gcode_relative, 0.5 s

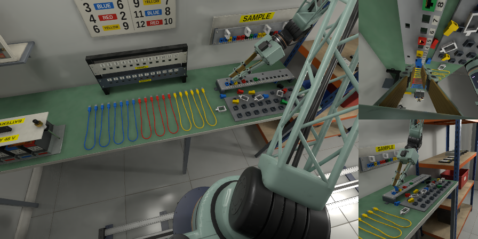R 664 -263 952, -2 71 -70, -100 -1 2, 20. Base. Camera 49 195 1579, 53 -12 -84, -22 -98 0

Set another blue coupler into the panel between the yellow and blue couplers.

G91 G1 X1.9 Y-0.3 Z-4.2 A0.0 B0.0 C0.0 S12.8
